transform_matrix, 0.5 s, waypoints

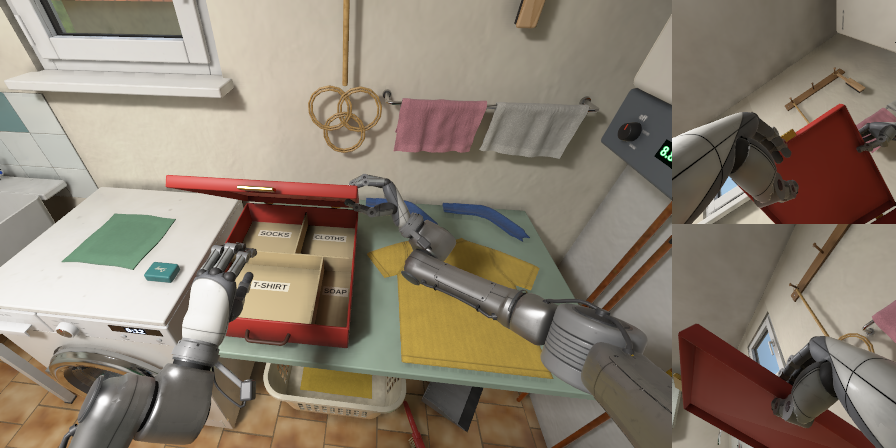R 742 35 287, -2 100 -1, 65 2 76, 13, tips 16 34 133, 25 62 135, 6 63 135, -11 63 131. L 500 206 286, 95 -8 -29, -29 2 -96, 34, tips 14 -26 134, 24 -76 136, 7 -76 135, -11 -77 131. Base. Head 6 40. Camera 139 9 708, 76 8 -65, 10 -99 0
right matrix: -0.756 0.654 -0.016 0.742 -0.005 0.020 1.000 0.035 0.654 0.756 -0.012 0.287; gripper: 0.013; thumb: 0.016 0.034 0.133; index: 0.025 0.062 0.135; middle: 0.006 0.063 0.135; ring: -0.011 0.063 0.131
left matrix: -0.085 -0.292 0.953 0.500 -0.996 0.020 -0.082 0.206 0.004 -0.956 -0.293 0.286; gripper: 0.034; thumb: 0.014 -0.026 0.134; index: 0.024 -0.076 0.136; middle: 0.007 -0.076 0.135; ring: -0.011 -0.077 0.131
base: 0.000 0.000 0.000
head: 0.100 0.699

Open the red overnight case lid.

right matrix: -0.541 0.839 0.047 0.806 0.005 -0.053 0.999 0.035 0.841 0.541 0.024 0.337; gripper: 0.000; thumb: 0.015 0.047 0.130; index: 0.024 0.053 0.132; middle: 0.007 0.060 0.134; ring: -0.011 0.059 0.129
left matrix: -0.083 -0.295 0.952 0.500 -0.997 0.019 -0.081 0.207 0.006 -0.955 -0.295 0.286
head: 0.098 0.700
